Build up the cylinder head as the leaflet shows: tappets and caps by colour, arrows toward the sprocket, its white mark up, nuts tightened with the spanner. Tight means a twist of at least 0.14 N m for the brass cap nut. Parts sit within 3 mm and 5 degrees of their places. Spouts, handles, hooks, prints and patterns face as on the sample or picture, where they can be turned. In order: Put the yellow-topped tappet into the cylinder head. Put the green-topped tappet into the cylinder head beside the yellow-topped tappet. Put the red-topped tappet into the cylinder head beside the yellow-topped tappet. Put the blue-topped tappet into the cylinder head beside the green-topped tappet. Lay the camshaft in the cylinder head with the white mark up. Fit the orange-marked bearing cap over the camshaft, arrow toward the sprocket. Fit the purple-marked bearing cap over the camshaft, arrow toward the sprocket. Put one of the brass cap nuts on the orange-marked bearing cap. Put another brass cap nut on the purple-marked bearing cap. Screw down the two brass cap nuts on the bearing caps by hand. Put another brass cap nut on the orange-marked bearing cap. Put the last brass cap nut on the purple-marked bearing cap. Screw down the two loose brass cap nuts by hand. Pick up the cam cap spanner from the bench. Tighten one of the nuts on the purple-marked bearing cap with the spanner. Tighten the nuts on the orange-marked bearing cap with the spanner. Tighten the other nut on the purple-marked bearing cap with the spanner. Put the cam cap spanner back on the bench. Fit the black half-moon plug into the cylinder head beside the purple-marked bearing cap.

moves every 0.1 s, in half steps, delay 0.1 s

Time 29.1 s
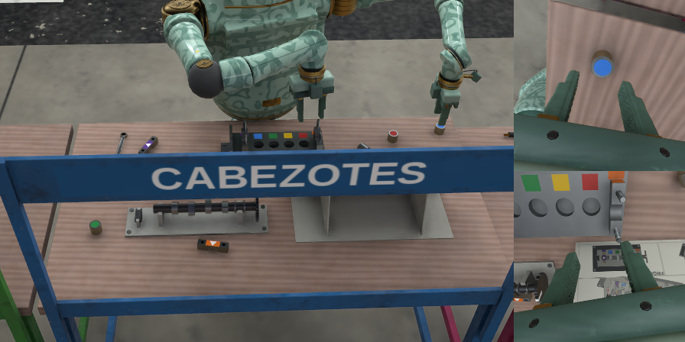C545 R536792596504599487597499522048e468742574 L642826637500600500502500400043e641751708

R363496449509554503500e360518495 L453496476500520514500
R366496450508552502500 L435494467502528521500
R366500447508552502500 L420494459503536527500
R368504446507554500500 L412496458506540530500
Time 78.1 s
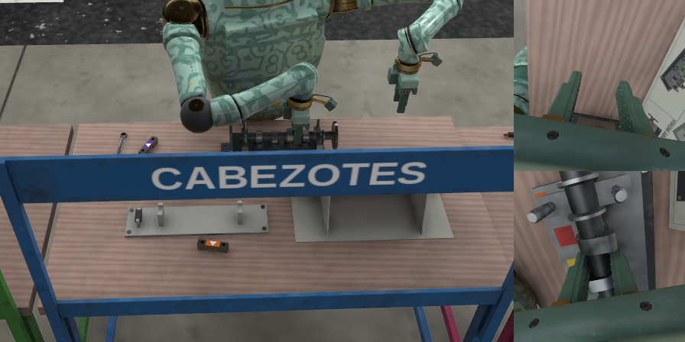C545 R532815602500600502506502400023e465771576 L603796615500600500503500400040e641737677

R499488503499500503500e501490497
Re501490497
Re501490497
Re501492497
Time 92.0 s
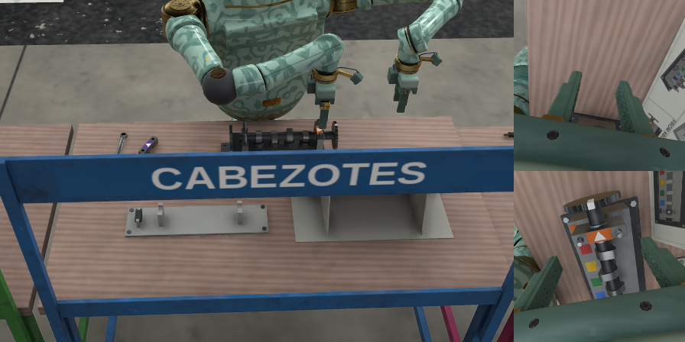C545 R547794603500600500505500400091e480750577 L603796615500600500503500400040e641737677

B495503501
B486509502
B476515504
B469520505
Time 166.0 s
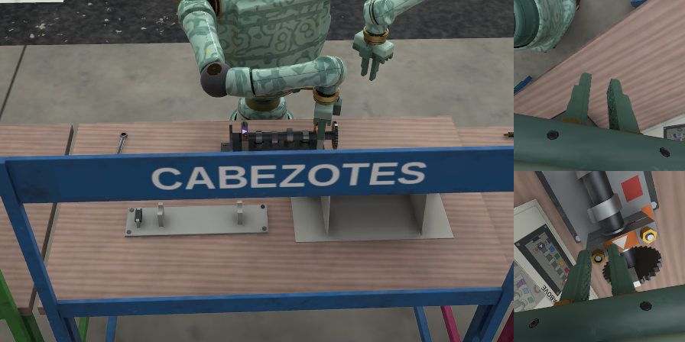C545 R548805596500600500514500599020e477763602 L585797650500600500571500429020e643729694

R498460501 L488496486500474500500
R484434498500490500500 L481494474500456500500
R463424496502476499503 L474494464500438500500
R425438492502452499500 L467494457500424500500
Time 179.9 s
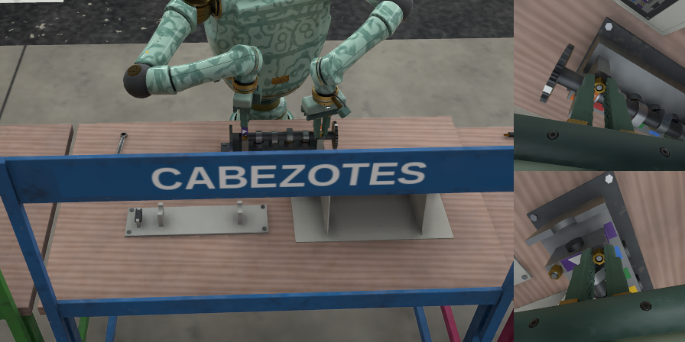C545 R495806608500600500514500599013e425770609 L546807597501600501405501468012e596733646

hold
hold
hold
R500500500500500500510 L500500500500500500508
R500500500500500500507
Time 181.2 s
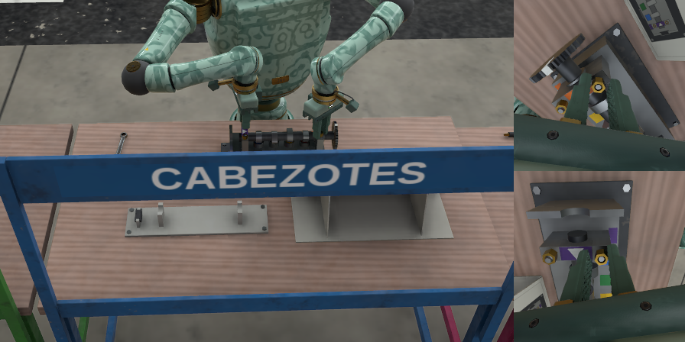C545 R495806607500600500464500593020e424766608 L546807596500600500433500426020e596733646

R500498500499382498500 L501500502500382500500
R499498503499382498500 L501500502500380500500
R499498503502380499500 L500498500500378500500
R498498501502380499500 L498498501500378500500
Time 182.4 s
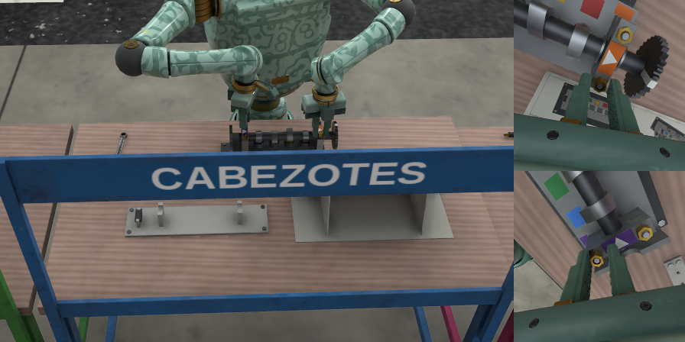C545 R495806607500600500485500401020e423749607 L546807596500600500595500532020e599739646

R498496501501382497500 L498498501502382499500
R500498500501380497500 L498500501502380499500
R500500500500380500500 L501500502500380500500
R500498500500380500500 L501500502500380500500
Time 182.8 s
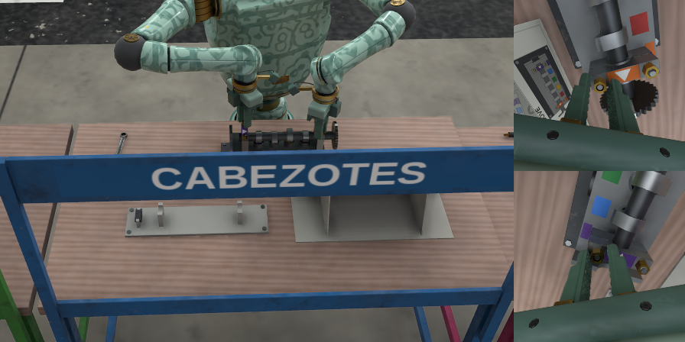C545 R495805607500600500566500425020e423745607 L546807596500600500537500593020e599742646

R501498502502380499500 L501500502502380499500
R500498500501380497500 L500498500502380499500
R498498501501384497500 L498498501500384500500
R500498500500420500500 L501500502500418500500
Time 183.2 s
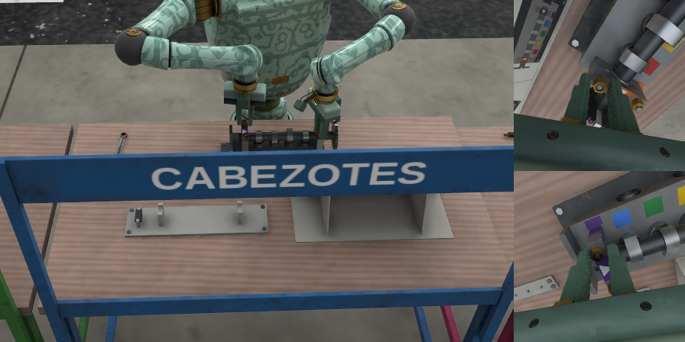C545 R495805607500600500600500502020e423741607 L546807596500600500453500588020e599745646

R501498502500466500489 L501500502500464500489
R500498500500492500500
hold
hold
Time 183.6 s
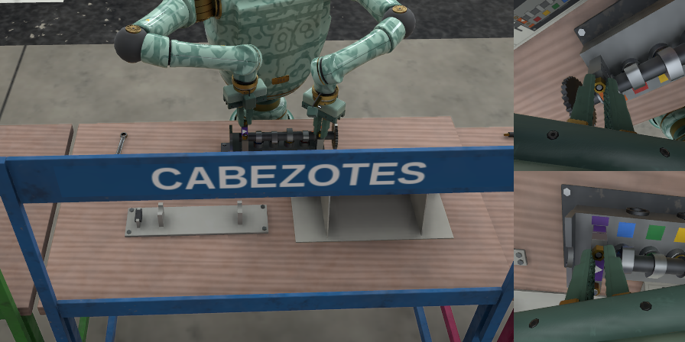C545 R495805607500600500593500538012e423739607 L546807596500600500424500565012e600747646

R498498501500506500500 L500498500500504500500
R498500501500540500500 L500498500499540498500
R498500501500586500500 L500498500499586498500
R499500503499612503500 L500498500500612500500
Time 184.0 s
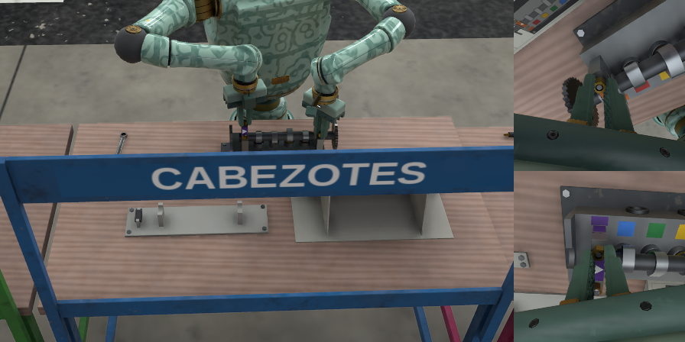C545 R495805607500600500594500534012e423740607 L546807596500600500427500568012e600746646

R501500502499618503500 L500498500498620501500
R501500502501618502500 L500498500498620501500
R504500502500618500500 L499498498498618501500
R504500502498620501500 L499498498498618501500
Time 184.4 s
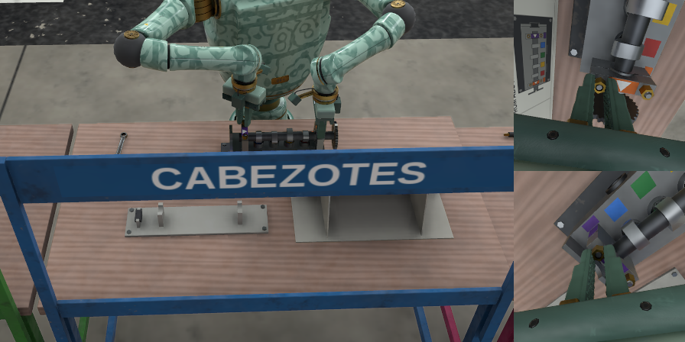C545 R494805607500600500584500446012e422744607 L546807596500600500510500600012e599742646

R506500501500620500500 L499498498498620501500
R506500498500618500500 L499498498498620501500
R508500497498618501500 L497498499498620501500
R508500497498620501500 L497498499499620503500
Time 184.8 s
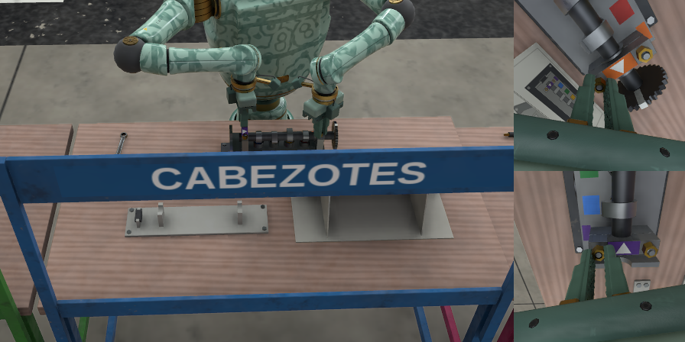C545 R494805608499600501513501401012e422748607 L546807596501600500582499557012e598739646

R508500494497618499500 L497498499499618503500
R508500494496618501500 L497498499499620503500
R507500493496620501500 L497498499499620503500
R506500491496620501500 L497498499499620503500
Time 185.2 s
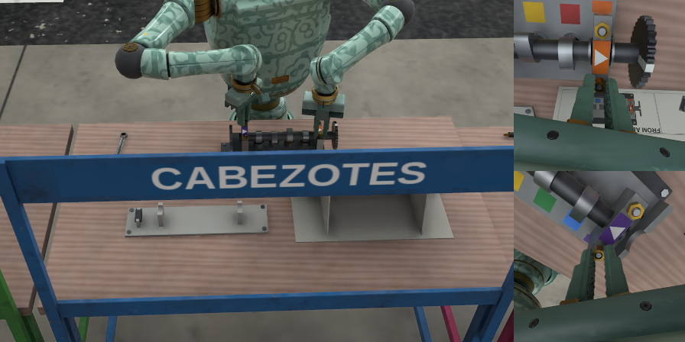C545 R494805608499600502441501419012e422753607 L546807596501600500599499485012e598737646

R506500491496620501500 L497498499499620503500
R505500489497620502500 L497498499499620503500
R502500489497618502500 L497498499501618502500
R502500489496618505500 L497498499501618502500
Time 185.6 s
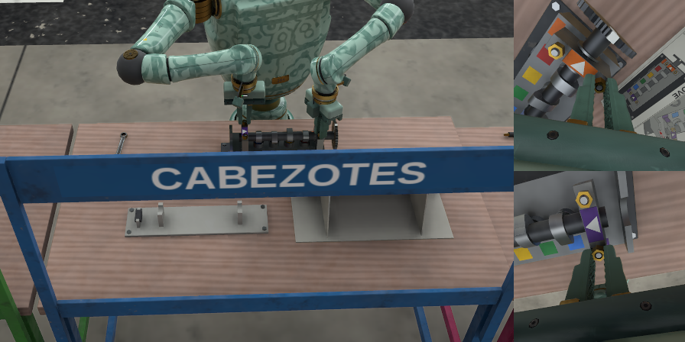C545 R494805609501600502400501505012e422758607 L546807596500600500541500409012e597735646

R501500490496620505500 L497498499501620502500
R499500491498620504500 L498498501501620502500
R499500491497620502500 L500498500501620502500
R497500492498622504500 L498498501501620502500
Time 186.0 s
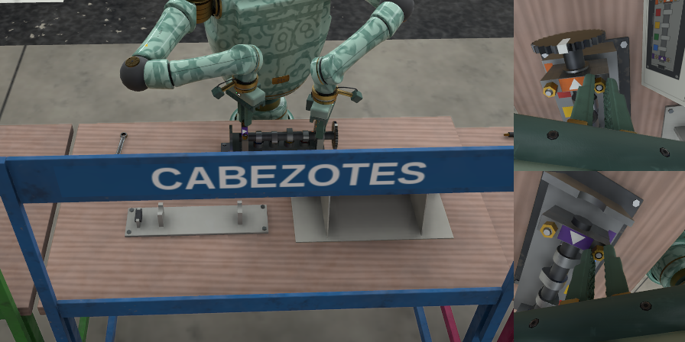C545 R495805608501600501438500579012e424764608 L546807596500600500458500409012e596733646

R496500493498616504500 L497498499500616500500
R495500496498580504500 L497498499500580500500
R495500496499534503500 L497498499500534500500
hold
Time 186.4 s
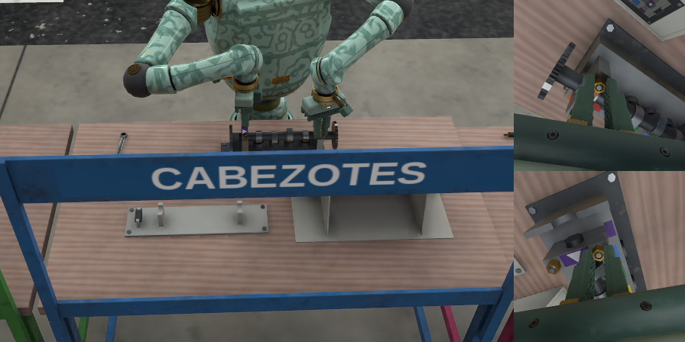C545 R495805607501600500510500599012e425770609 L546807596500600500407500464012e596732646

hold
R497500499500500500500
hold
hold
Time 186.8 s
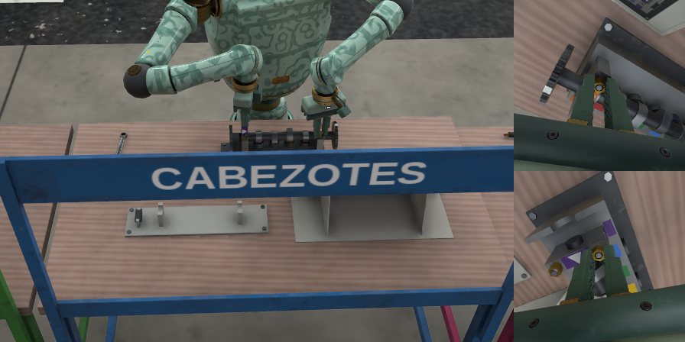C545 R495805607501600500515499599012e425770609 L546807596500600500405500468012e596732646

hold
R498500501500500500500
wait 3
L497498499
R498500501500500500510 L497498499500498500508
R498500501500500500508
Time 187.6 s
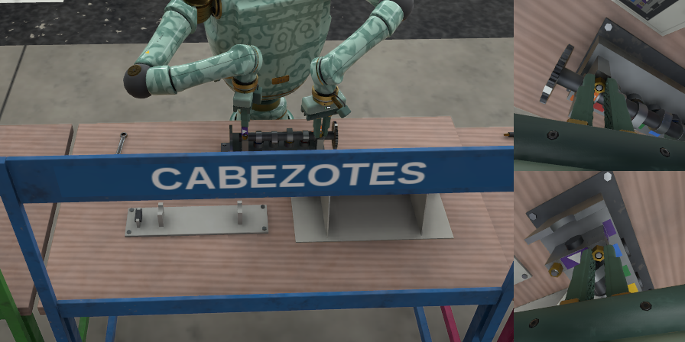C545 R495805607501600500515499599012e425770609 L546807596500600500405500468012e596732646

hold
L501498502500500500500
R500498500498476501500 L503498501500478500500
R497498499498430501500 L501500502500432500500
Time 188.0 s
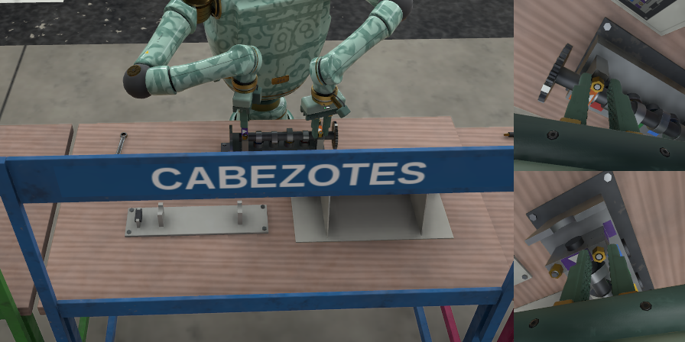C545 R495805608501600500513499599020e425770609 L546807596500600500406501466020e596732646

R496500498500396500500 L500500500500396500500
R499500498500382500500 L498500501500382500500
R500498500501380497500 L498498501500380500500
R501498502501382497500 L501498502500382500500
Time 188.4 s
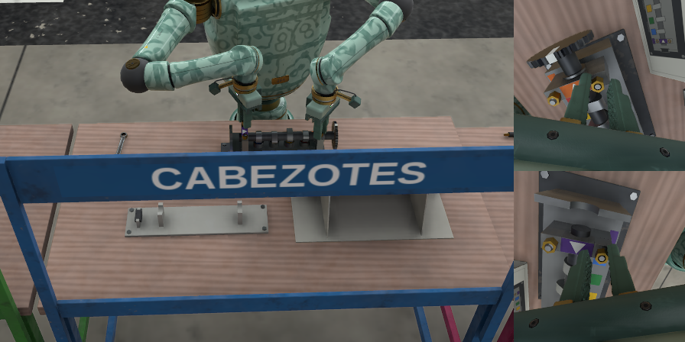C545 R495805607500600500443500582020e424764608 L546807596500600500453500412020e596733646

R498498501501382497500 L501498502500380500500
R498498501501382497500 L501500502500382500500
R500498500501380497500 L498500501500380500500
R501500502499380498500 L498500501500380500500
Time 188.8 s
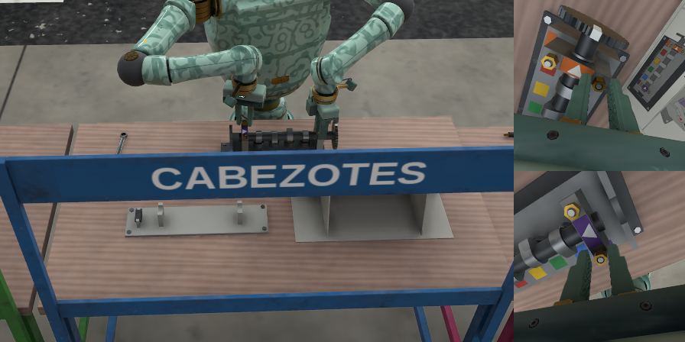C545 R495805607500600500400500509020e423759607 L546807596500600500537500407020e597734646

R500500500499380498500 L500498500500380500500
R500498500502382499500 L501498502500382500500
R500498500502380499500 L501500502500380500500
R499498503501382497500 L501500502500382500500
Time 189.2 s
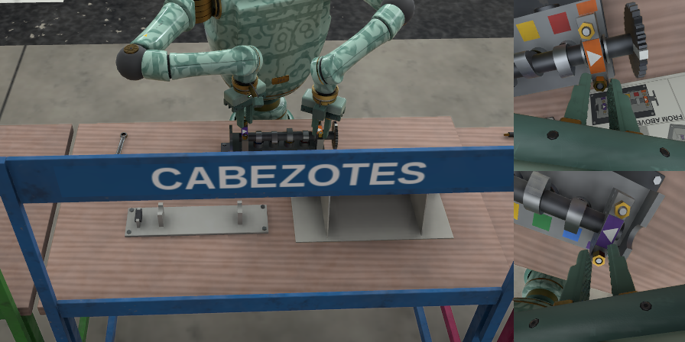C545 R495805607500600501429500429020e423753607 L546807596500600500595500469020e598736646

R499498503501382497500 L501500502500380500500
R500498500501382497500 L500500500502380499500e504520499
R500500500499382498500 L498498501502382499500
R500500500500380500500 L499500503500382500500
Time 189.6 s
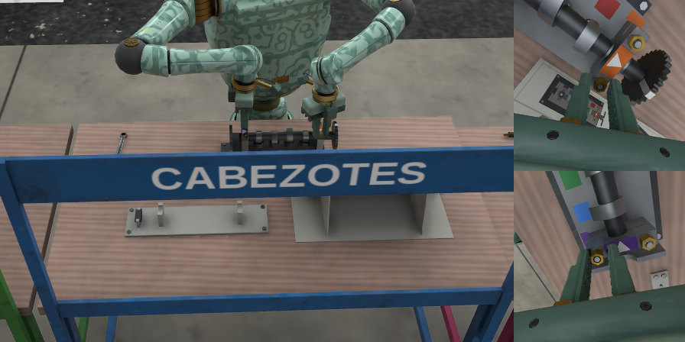C545 R495805607500600500508500400020e423749607 L546807596500600500585500553020e598738646

R500498500502380499500 L501498502500380500500
R500498500501382497500 L500500500500380500500
R499498498501382497500 L500500500502382499500
R500498500500380500500 L498500501502382499500
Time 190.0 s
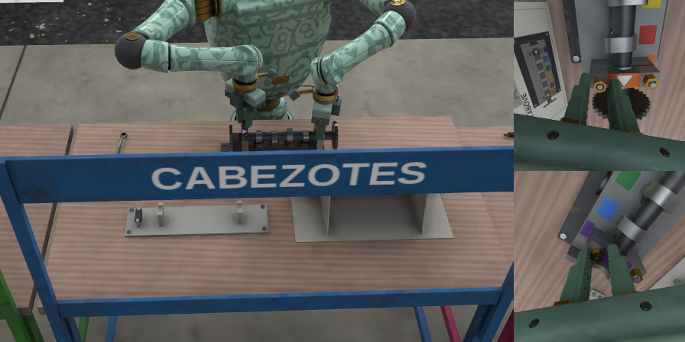C545 R495805607500600500582500443020e423744607 L546807596500600500513500599020e599741646

R500500500500382500500 L498500501500382500500
R499500503502380499500 L501500502500380500500
R498498501502404499500 L501498502500402500500
R498498501500448500500 L501500502500448500500
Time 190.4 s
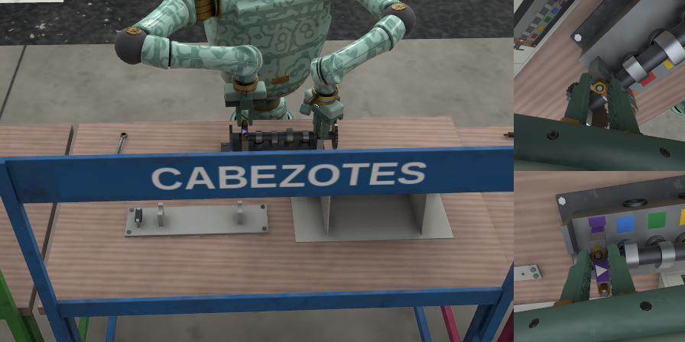C545 R495805607500600500597500524020e423740607 L546807596500600500434500575020e599745646

R500498500500484500489 L500498500500484500489
R501500502 L500498500
L500498500
hold
R498500501500522500496 L500498500500524500500
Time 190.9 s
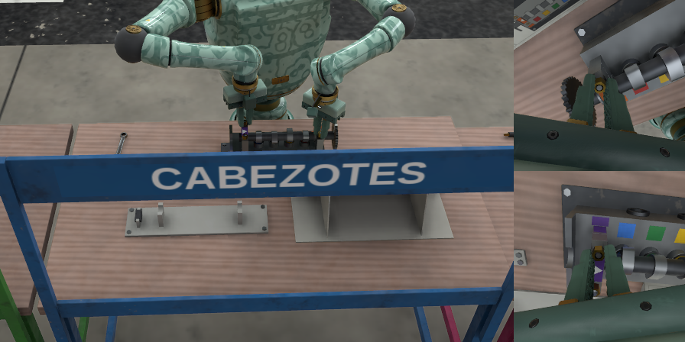C545 R495805607500600500593500538013e424739607 L546807596500600500424500565012e600746646

R498500501500568500504 L500498500500568500500
R498500501498604501500 L500498500500604500500
R501500502498616501500 L500498500498616501500
R501500502499620503500 L500498500498620501500
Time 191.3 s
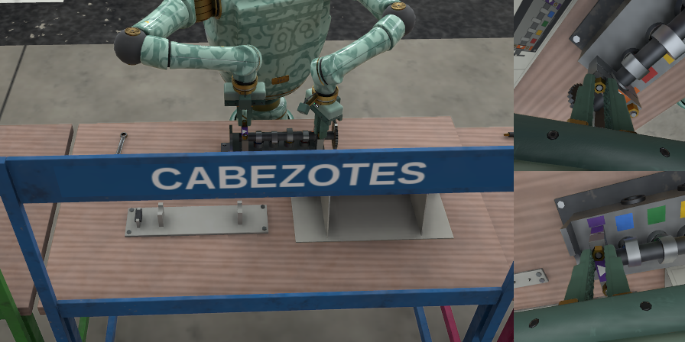C545 R494805607500600500600500506013e423741607 L546807596500600500448500585012e599744646

R503500501499618503500 L500498500498620501500
R503500501499618503500 L499498498498620501500
R504500499499620503500 L497498499498620501500
R506500498498620501500 L497498499498620501500
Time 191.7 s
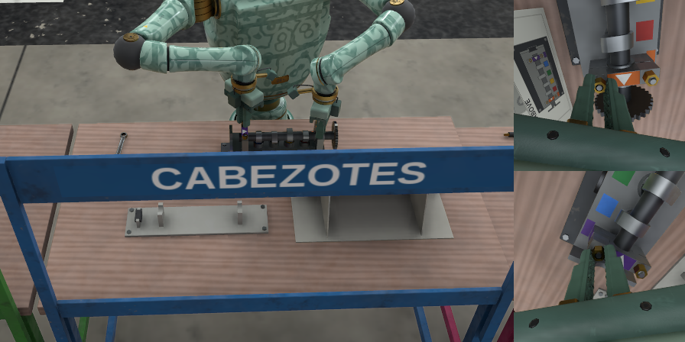C545 R494805607500600500561500421013e422746607 L546807596501600500543500590012e599740646

R506500498498620501500 L497498499498620501500
R508500497498618501500 L497498499499620503500
R507500496497618499500 L497498499499618503500
R508500494497618499500 L497498499499618503500
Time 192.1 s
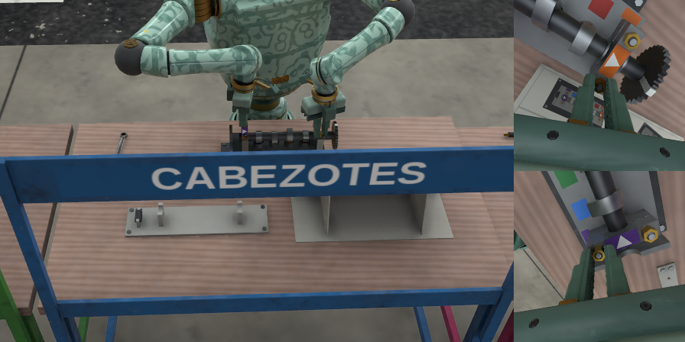C545 R494805608499600501489501401013e422750607 L546807596501600500593499536012e598738646

R507500493496618501500 L497498499499620503500
R507500493496618501500 L497498499499620503500
R506500491497620502500 L497498499499620503500
R503500491497620502500 L497498499499620503500
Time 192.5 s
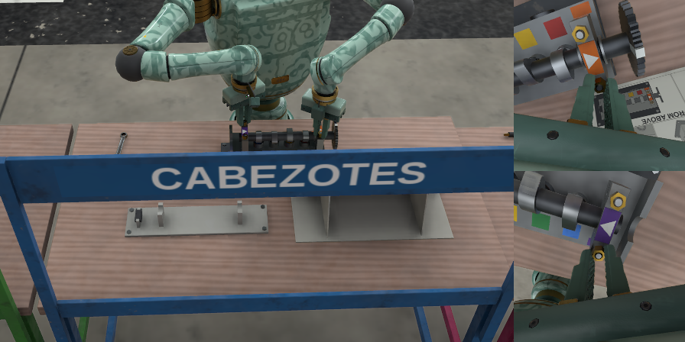C545 R494805608500600502417501444013e422755607 L546807596501600500587499452012e597736646

R503500491495620503500 L497498499499618503500
R502500489496620505500 L497498499501620502500
R501500490498620504500 L498498501501620502500
R499500491498620504500 L500498500501618502500
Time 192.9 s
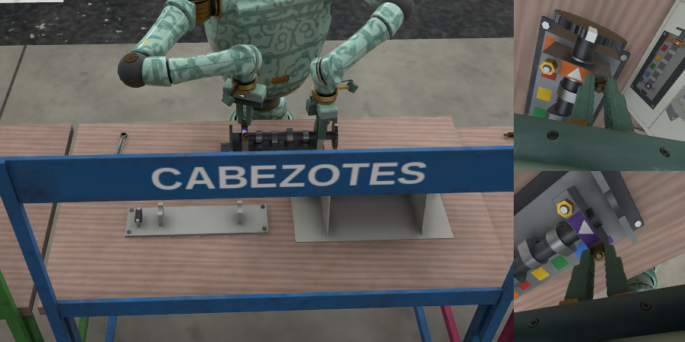C545 R495805608501600501408500538013e423761608 L546807596500600500508500400012e597734646

R499500491498620504500 L500498500501618502500
R497500492499620506500 L500498500500620500500
R496500493499620506500 L499498498500620500500
R497500495501598504500 L499498498500598500500
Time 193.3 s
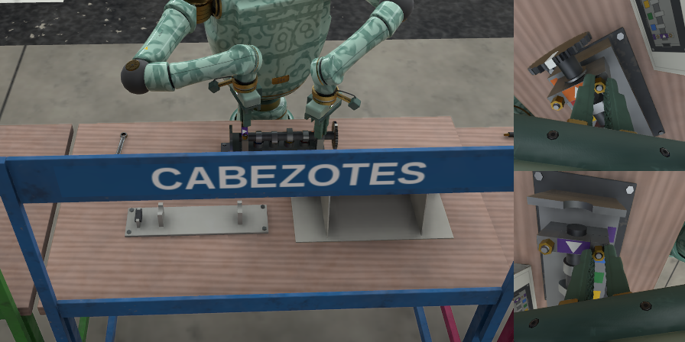C545 R495805608502600500459500591013e424767608 L546807597500600500437500422012e596733646

R495500496499552503500 L499498498500552500500
hold
R496500498
hold
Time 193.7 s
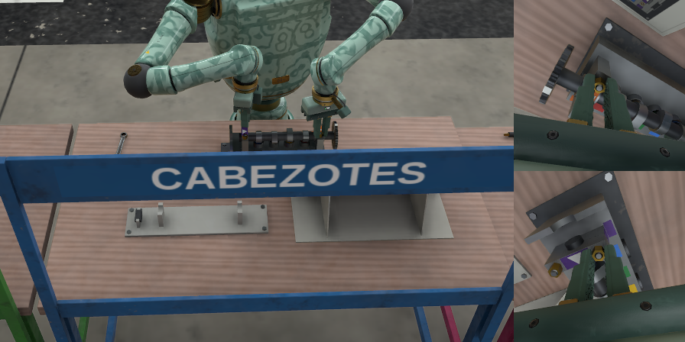C545 R495805607501600500514500599013e425770609 L546807597500600500405500468012e596732646

R497500499500500500500
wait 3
R498500501500500500500
hold
hold
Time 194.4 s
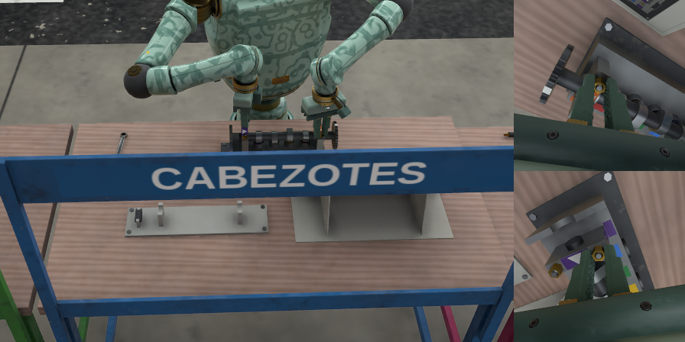C545 R495805607501600500516500599013e425770609 L546807597500600500405500468012e596732646

hold
R498500501500500500500
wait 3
R498500501500500500510 L497498499500500500510
R498500501500500500507 L497498499500500500508
hold
hold
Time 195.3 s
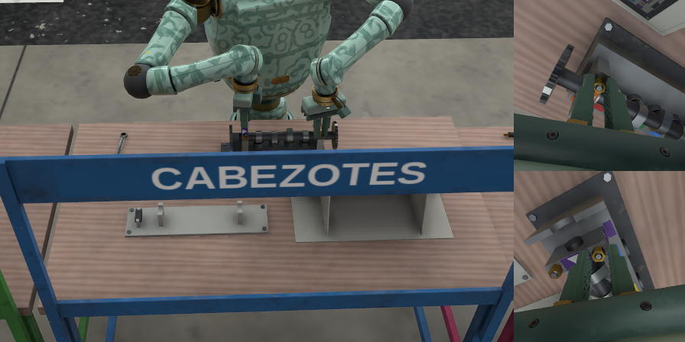C545 R495806608501600500516500599020e425770609 L546807597500600500405501468012e596732646

R500498500
hold
R500498500500496500500 L501498502500496500500
R500500500498458501500 L501498502500460500500
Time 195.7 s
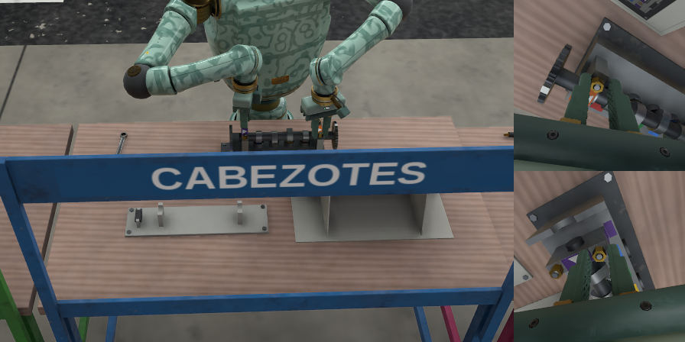C545 R495805607501600500516500599020e425770609 L546807596500600500405500468020e595732646

R497500499500412500500 L501500502500414500500
R497500499500386500500 L501500502500388500500
R497500499501380497500 L500500500500380500500
R500498500501380497500 L500498500500380500500
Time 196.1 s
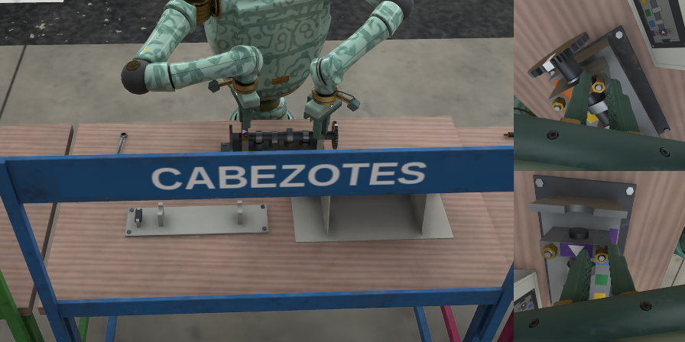C545 R495806607500600500454500589020e424766608 L546807596500600500442500419020e596733646

R500498500501382497500 L498498501500380500500
R498498501499382498500 L499498503500380500500
R498498501499380498500 L501500502500380500500
R501498502502382499500 L501500502500382500500
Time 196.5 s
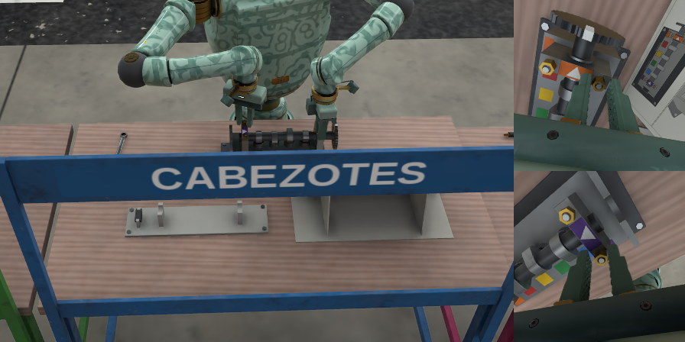C545 R494806607500600500402500521020e423760607 L546807596500600500526500403020e597734646

R501500502502382499500 L500500500500382500500
R500500500501382497500 L500500500500382500500
R498498501501382497500 L498498501500380500500
R498498501501382497500 L499498503500382500500
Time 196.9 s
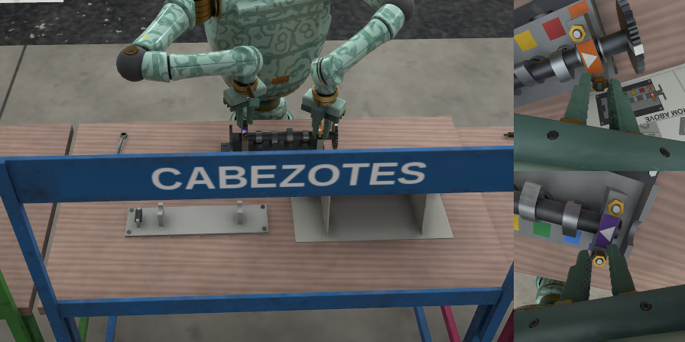C545 R495806607500600500415500448020e423754607 L546807596500600500585500448020e597735646

R500498500501382497500 L501500502500382500500
R500498500499382498500 L501500502500382500500
R501498502499380498500 L500500500502380499500
R500498500502380499500 L498498501502380499500e502516499
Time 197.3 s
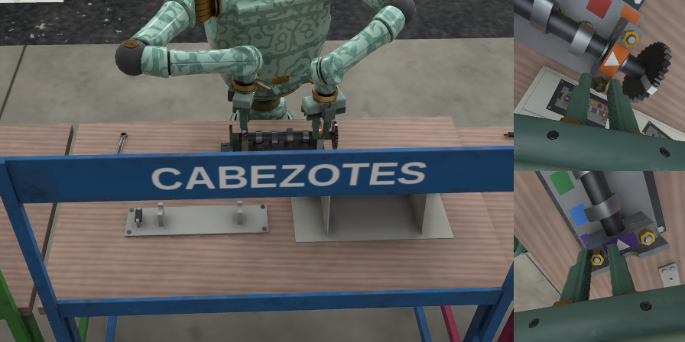C545 R495806607500600500495500400020e422749607 L546807596500600499591500541020e598737646

R500498500502380499500 L498498501500380500500
R500500500501382497500 L501500502500382500500
R501500502501382497500 L501500502500382500500
R498498501499380498500 L500500500500380500500
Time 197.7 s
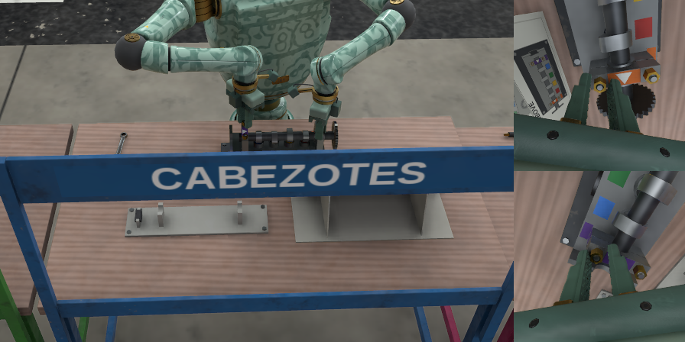C545 R495806607500600500565500424020e423745607 L546807596500600500538500593020e599740646

R498498501500382500500 L500500500500380500500
R500498500500380500500 L501500502502378499500
R500500500502382499500 L499500503502384499500
R500500500502418499500 L498500501500420500500
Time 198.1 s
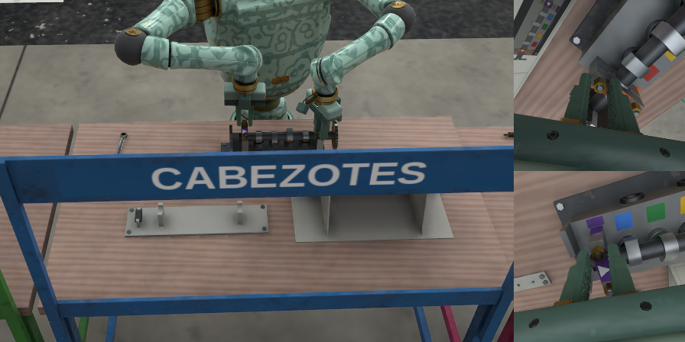C545 R495806607500600500599500513020e423741607 L546807596501600500443500582020e599743646

R500500500500466500489 L498498501500466500489
R501498502
hold
R498498501500502500500
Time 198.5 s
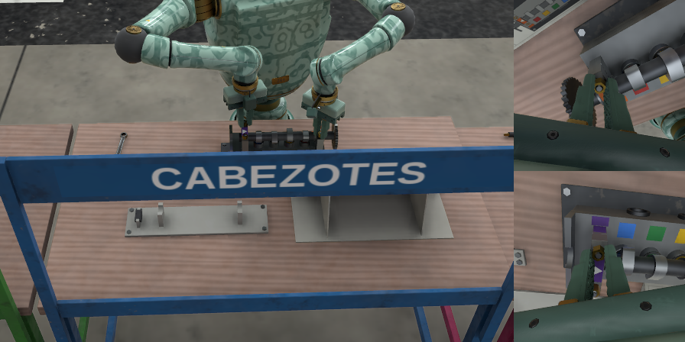C545 R495806607500600500593500538014e424739607 L546807596501600500424500565012e599744646

R498498501500504500500 L501500502500504500500
R498498501500540500495 L501500502498540501500
R498498501498586501500 L500500500498586501500
R499498503499612503500 L500500500500612500500
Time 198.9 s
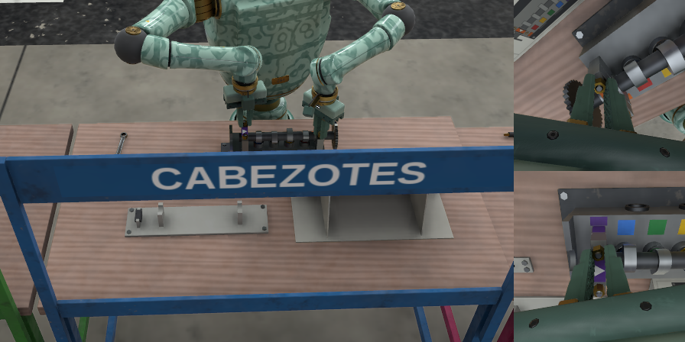C545 R495806607500600500598500518014e423740607 L546807596500600500439500579012e599744646

R501498502499618503500 L500498500500618500500
R502498503499620503500 L500498500498620501500
R504498502499620503500 L500498500498620501500
R506498501499618503500 L500498500498620501500
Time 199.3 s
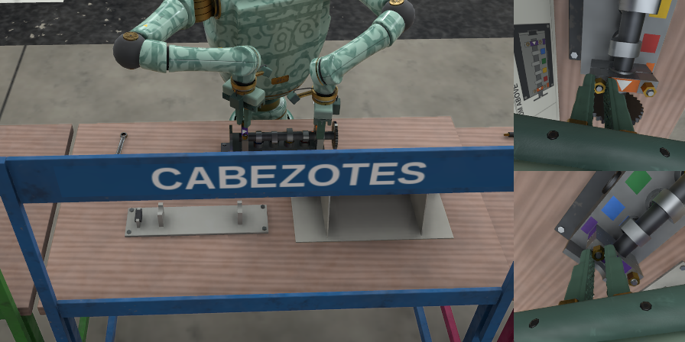C545 R494806607500600500578500437014e422744607 L546807596501600500520500598012e599741646

R506498501499620503500 L499498498498620501500
R507498500499620503500 L499498498499620503500
R509498499500620500500 L499498498499620503500
R509498496500620500500 L499498498498622501500
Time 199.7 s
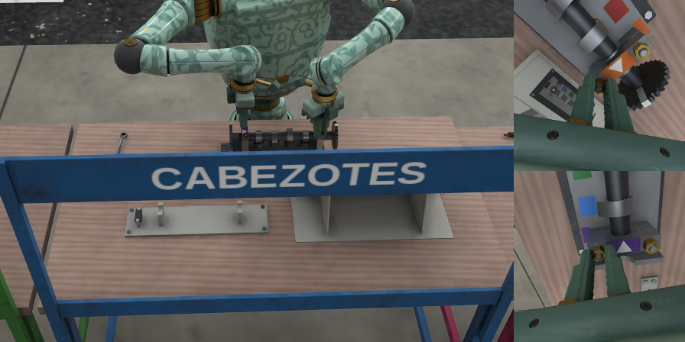C545 R493806608499600500514500401014e422748607 L546807597500600500582500558012e598738646

R508498494498620501500 L499498498498622501500
R508498494498618501500 L499498498499618503500
R509498492497620499500 L499498498499620503500
R508500490496620501500 L499498498499618503500
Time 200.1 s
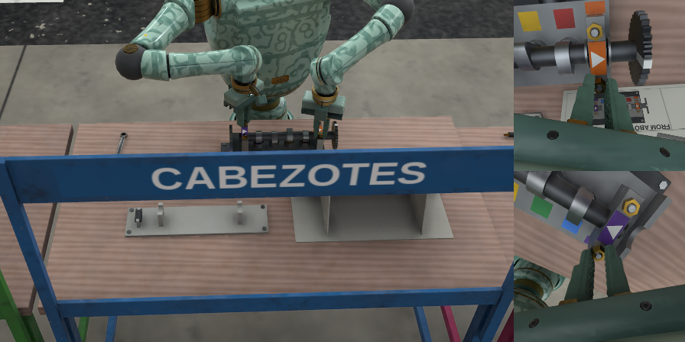C545 R494806608499600502425501433014e422753607 L546807597500600500593500464012e598736646

R505500489497622502500 L497498499499620503500
R505500489495620503500 L497498499499620503500
R502500489495620503500 L497498499499620503500
R502500489495620503500 L497498499501620502500
